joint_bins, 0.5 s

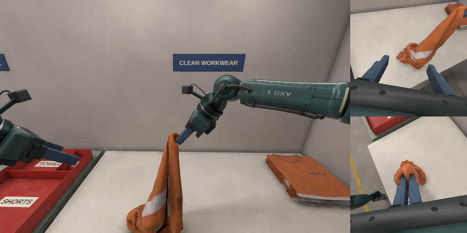R joints 114 24 -106 80 -52 55 -28, 549 9 1219, 16 57 -80, 97 -25 1, 5. L joints 126 88 -104 124 -77 64 7, 431 296 1237, 57 -41 -71, -53 -84 6, 81. Torso joints 500. Base. Head 3 22. Camera 122 5 1466, 93 5 -37, 5 -100 0

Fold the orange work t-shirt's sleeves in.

154 131 142 118 142 125 149 6 128 128 128 128 128 128 128 188 128 128 128 128 128 128
